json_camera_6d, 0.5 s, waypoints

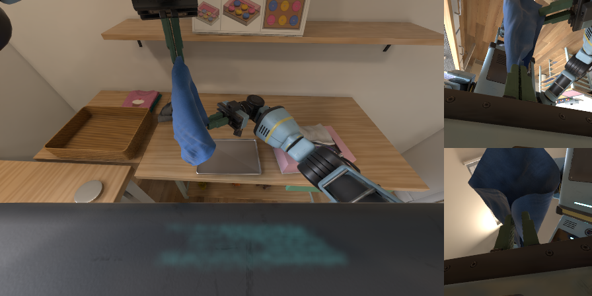R -41 -75 455, -76 38 -52, 63 61 -48, 14. L -92 -188 307, 12 92 36, 98 -17 12, 2. Base. Head 0 52. Camera 572, 0 -62 -79
{"right": {"position": [-0.041, -0.075, 0.455], "rotation": [-0.137, 0.694, 0.707, 0.633, 0.610, -0.477], "gripper": 0.014}, "left": {"position": [-0.092, -0.188, 0.307], "rotation": [-0.173, -0.341, 0.924, 0.978, -0.173, 0.120], "gripper": 0.002}, "base": [0.000, 0.000, 0.000], "head": [0.000, 0.908]}

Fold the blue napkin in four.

{"right": {"position": [-0.040, -0.084, 0.463], "rotation": [-0.137, 0.694, 0.707, 0.634, 0.610, -0.476], "gripper": 0.014}, "left": {"position": [-0.092, -0.188, 0.307], "rotation": [-0.172, -0.341, 0.924, 0.978, -0.172, 0.119], "gripper": 0.000}, "base": [0.000, 0.000, 0.000], "head": [-0.001, 0.908]}
